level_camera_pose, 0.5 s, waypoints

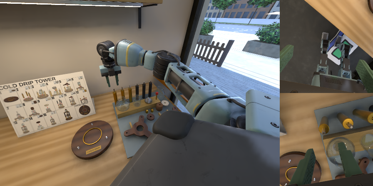R -168 343 532, 0 100 -1, 92 0 38, 41. L -278 152 -62, 0 100 0, 64 0 77, 110. Base. Head -50 38. Camera 556, 0 62 79, 100 0 0
R458586383500600499592500538041 L431538235500600500564500577110 B500500500 E500500

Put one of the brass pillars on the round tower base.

R456602387500600501592500538041
